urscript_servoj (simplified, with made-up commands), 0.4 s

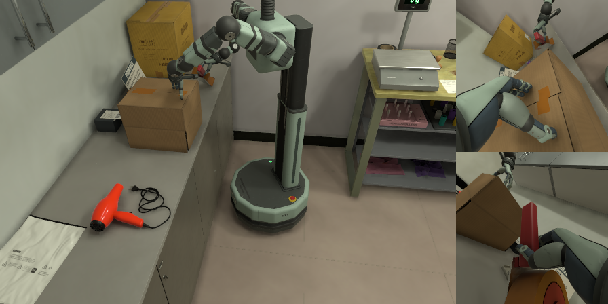R joints 93 98 11 124 -53 -15 -122, 332 -304 951, 61 35 -71, 68 23 70, 0, tips 36 38 98, 15 55 105, 4 42 105, -10 39 99. L joints 128 12 18 90 -23 -38 -76, 507 57 1063, 0 -3 -100, 3 100 -3, 81, tips 13 9 102, 18 -89 104, 4 -90 105, -11 -90 102. Torso joints 822. Base. Camera 653 1514 1895, -19 -74 -64, -96 28 -4
right: servoj([1.6213, 1.7100, 0.1881, 2.1607, -0.9214, -0.2556, -2.1368])
right: rq_move(255)
right: set_thumb([0.036, 0.038, 0.098])
right: set_index([0.015, 0.055, 0.105])
right: set_middle([0.004, 0.042, 0.105])
right: set_ring([-0.010, 0.039, 0.099])
left: servoj([2.2370, 0.2125, 0.3106, 1.5666, -0.3957, -0.6681, -1.3203])
left: rq_move(0)
left: set_thumb([0.013, 0.009, 0.102])
left: set_index([0.018, -0.089, 0.104])
left: set_middle([0.004, -0.090, 0.105])
left: set_ring([-0.011, -0.090, 0.102])
set_torso([0.822])
set_base([0.000, 0.000, 0.0000])

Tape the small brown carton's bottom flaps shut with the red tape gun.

right: servoj([1.4419, 1.7950, 0.6108, 2.1419, -0.4389, -0.0962, -2.1543])
right: rq_move(254)
right: set_thumb([0.021, 0.073, 0.067])
right: set_index([0.016, 0.024, 0.090])
right: set_middle([0.004, 0.038, 0.103])
left: servoj([2.2159, 0.2150, 0.3096, 1.5551, -0.3995, -0.6688, -1.3277])
left: rq_move(30)
left: set_thumb([0.009, 0.006, 0.102])
left: set_middle([0.004, -0.089, 0.106])
set_base([0.000, 0.000, 0.0003])
